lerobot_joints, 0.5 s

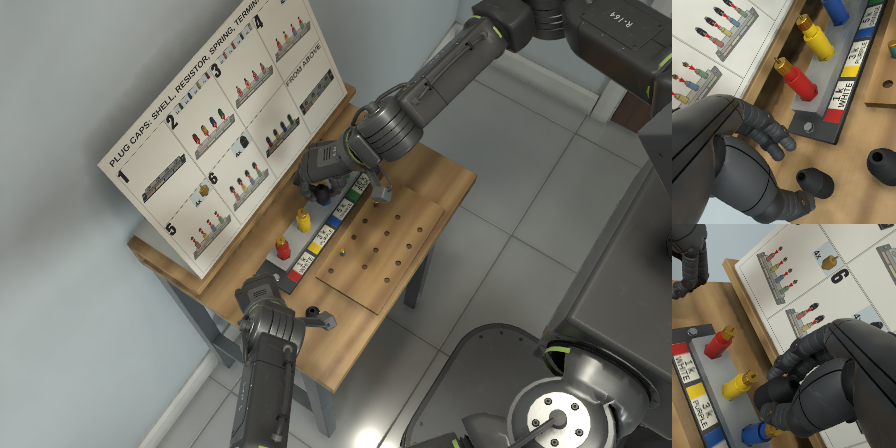R joints 73 29 -95 105 41 -58 58, 506 4 139, 0 1 -100, 86 52 0, 17, tips 12 26 105, 21 54 106, 5 55 105, -8 35 48, -18 34 44. L joints 71 56 -107 107 42 -30 41, 483 183 60, 0 0 -100, -81 58 0, 36, tips 13 -15 105, 20 -63 106, 5 -63 106, -8 -34 55, -18 -32 50. Torso joints 793. Base. Camera 187 399 1189, 24 -32 -92, -83 -56 -2
{"right_j1.pos": 73.2, "right_j2.pos": 28.8, "right_j3.pos": -94.9, "right_j4.pos": 104.9, "right_j5.pos": 41.0, "right_j6.pos": -58.1, "right_j7.pos": 58.3, "right_grip.pos": 21, "right_thumb_x.pos": 12.2, "right_thumb_y.pos": 25.7, "right_thumb_z.pos": 104.8, "right_index_x.pos": 21.2, "right_index_y.pos": 54.3, "right_index_z.pos": 105.9, "right_middle_x.pos": 5.1, "right_middle_y.pos": 55.4, "right_middle_z.pos": 105.1, "right_ring_x.pos": -7.9, "right_ring_y.pos": 34.6, "right_ring_z.pos": 48.2, "right_little_x.pos": -17.7, "right_little_y.pos": 34.0, "right_little_z.pos": 43.9, "left_j1.pos": 71.3, "left_j2.pos": 56.1, "left_j3.pos": -107.3, "left_j4.pos": 106.9, "left_j5.pos": 41.7, "left_j6.pos": -30.4, "left_j7.pos": 41.5, "left_grip.pos": 45, "left_thumb_x.pos": 13.0, "left_thumb_y.pos": -14.9, "left_thumb_z.pos": 104.9, "left_index_x.pos": 20.1, "left_index_y.pos": -63.5, "left_index_z.pos": 105.9, "left_middle_x.pos": 5.5, "left_middle_y.pos": -63.4, "left_middle_z.pos": 105.6, "left_ring_x.pos": -8.1, "left_ring_y.pos": -33.5, "left_ring_z.pos": 55.4, "left_little_x.pos": -17.7, "left_little_y.pos": -32.4, "left_little_z.pos": 50.0, "t1.pos": 792.6, "forward.pos": 0.0, "left.pos": 0.0, "turn_left.pos": 0.0}

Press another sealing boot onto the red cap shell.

{"right_j1.pos": 71.9, "right_j2.pos": 32.2, "right_j3.pos": -95.1, "right_j4.pos": 100.4, "right_j5.pos": 42.2, "right_j6.pos": -52.4, "right_j7.pos": 53.7, "right_grip.pos": 2, "right_thumb_x.pos": 13.3, "right_thumb_y.pos": 36.7, "right_thumb_z.pos": 101.5, "right_index_x.pos": 19.5, "right_index_y.pos": 47.2, "right_index_z.pos": 104.0, "right_middle_x.pos": 5.0, "right_middle_y.pos": 50.5, "right_middle_z.pos": 103.4, "right_ring_x.pos": -8.9, "right_ring_y.pos": 35.5, "right_ring_z.pos": 47.3, "right_little_x.pos": -17.7, "right_little_y.pos": 35.0, "right_little_z.pos": 43.0, "left_j1.pos": 71.0, "left_j2.pos": 56.0, "left_j3.pos": -107.2, "left_j4.pos": 106.6, "left_j5.pos": 41.5, "left_j6.pos": -30.1, "left_j7.pos": 41.5, "left_grip.pos": 45, "left_thumb_x.pos": 13.1, "left_thumb_y.pos": -14.7, "left_thumb_z.pos": 104.9, "left_index_x.pos": 20.1, "left_index_y.pos": -63.0, "left_index_z.pos": 105.9, "left_middle_x.pos": 5.4, "left_middle_y.pos": -63.0, "left_middle_z.pos": 105.6, "left_ring_x.pos": -8.2, "left_ring_y.pos": -33.5, "left_ring_z.pos": 55.3, "left_little_x.pos": -17.4, "left_little_y.pos": -32.3, "left_little_z.pos": 50.1, "t1.pos": 792.4, "forward.pos": 0.0, "left.pos": 0.0, "turn_left.pos": 0.0}
